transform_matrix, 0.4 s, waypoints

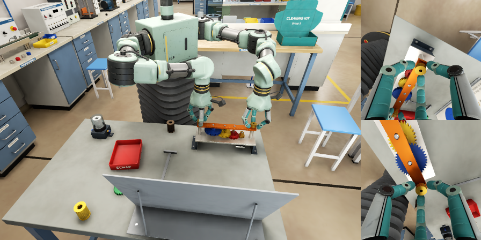R 437 -137 137, 0 0 -100, -15 -99 1, 29, tips 0 -23 146, 20 11 147, -20 11 147. L 597 20 138, 0 0 -100, 98 19 0, 30, tips 0 23 147, 20 -11 147, -20 -11 146. Base. Camera 960 -619 687, -64 46 -61, 60 80 -3
right matrix: 0.989 -0.146 -0.004 0.437 -0.146 -0.989 -0.005 -0.137 -0.004 0.005 -1.000 0.137; gripper: 0.029; thumb: 0.000 -0.023 0.146; index: 0.020 0.011 0.147; middle: -0.020 0.011 0.147
left matrix: -0.188 0.982 -0.002 0.597 0.982 0.188 -0.002 0.020 -0.002 -0.003 -1.000 0.138; gripper: 0.030; thumb: 0.000 0.023 0.147; index: 0.020 -0.011 0.147; middle: -0.020 -0.011 0.146
base: 0.000 0.000 0.000

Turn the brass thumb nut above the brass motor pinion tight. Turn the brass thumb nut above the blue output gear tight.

right matrix: 0.693 0.721 -0.001 0.438 0.721 -0.693 -0.005 -0.137 -0.004 0.003 -1.000 0.137; thumb: 0.000 -0.022 0.146; middle: -0.020 0.011 0.146
left matrix: -0.904 0.427 -0.001 0.597 0.427 0.904 -0.003 0.020 0.000 -0.003 -1.000 0.138; index: 0.020 -0.011 0.146
